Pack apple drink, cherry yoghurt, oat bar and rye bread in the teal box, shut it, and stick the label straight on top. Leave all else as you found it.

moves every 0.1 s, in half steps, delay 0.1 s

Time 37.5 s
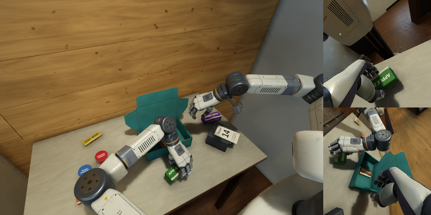C541 R545632385497597523400499492025t515527624i521567625m504567625r487568622l473569610e652588375 L518665340500600500430500571043t516482624i521425625m504424625r487425622l472429609e452625299

L481444531500462500500e485468486
L480452532500462500500e487470487
L477458533500462500500
L473466535500462500500
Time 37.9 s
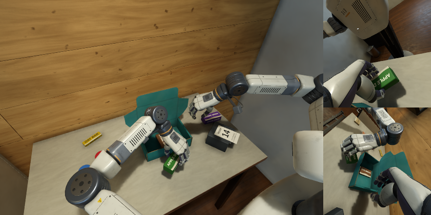C541 R545632385497597523400499492025t515527624i521567625m504567625r487568622l473569610e652588375 L514655346500600500413500550043t516482624i521425625m504424625r487425622l472429609e450620296

L471472539500462500500
L471482539500462500500
L469484542500462500500
L469488542500462500500
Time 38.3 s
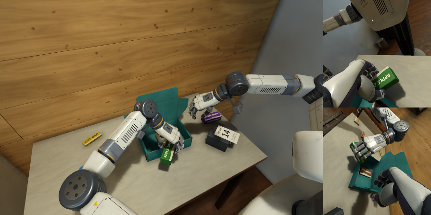C541 R545632385497597523400499492025t515527624i521567625m504567625r487568622l473569610e652588375 L509651353500600500404500528043t516482624i521425625m504424625r487425622l472429609e448618295

L468490544502462501500e493488489
L468494544502462501500e493488489
L467496545500462500500t499492499r501502499e495490492
L469500547500462500500
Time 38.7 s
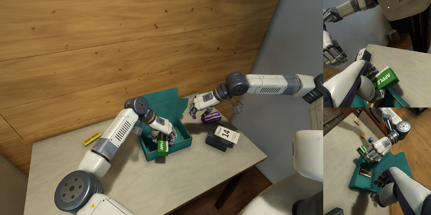C541 R545632385497597523400499492025t515527624i521567625m504567625r487568622l473569610e652588375 L502650363500600500400500497043t516482624i521425625m504424625r487425622l472429609e447616293

L468500551502462501500
L468506555502462501500
L466510559500464500500r500501500
L468512555500470500500
